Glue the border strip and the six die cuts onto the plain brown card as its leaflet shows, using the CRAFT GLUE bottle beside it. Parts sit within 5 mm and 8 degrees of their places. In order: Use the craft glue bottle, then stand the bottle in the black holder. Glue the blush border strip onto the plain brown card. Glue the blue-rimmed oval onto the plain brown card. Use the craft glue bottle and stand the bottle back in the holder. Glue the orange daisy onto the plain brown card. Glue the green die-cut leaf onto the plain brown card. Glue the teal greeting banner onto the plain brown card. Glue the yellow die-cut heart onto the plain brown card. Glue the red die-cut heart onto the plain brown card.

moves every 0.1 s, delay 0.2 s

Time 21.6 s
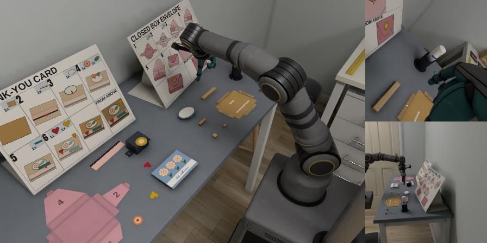C544 R525657475500600500561500580061t513489603i513589603m505537563e564608394

hold
R491492494500495500500t500508501i499492500
R481484486500489500500t500512497i499484492
R467474474500481500500t500515491i500483488
R456470465500475500500t500513487i501488489
R446473458500469500500t500511490i501491495
R441482454500466500500t500509494i500497498
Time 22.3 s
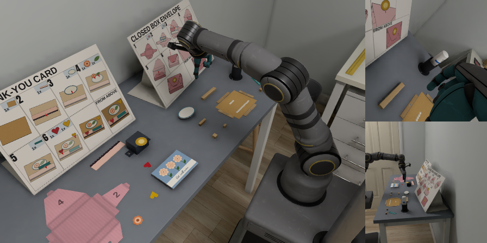C544 R520653470500600500552500585040t513502601i512572597m505537563e565607392

R438494452499464500500t500503498i500497499
R437504452499463500500t500503499
R437512452500463500500i500497500m500500499
R438519452500464501500t500501500i500499500
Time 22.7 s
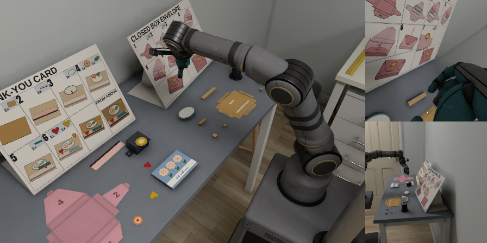C544 R501646455500600500517500599025t513513591i513565591m505537563e566606388

R439525452500465501500i500499500
R440530454499466501500t500503500i500496499m500500498
R442536456499467500500t500501500i500501500m500500501
R444541457499468501500i500501500m500500501
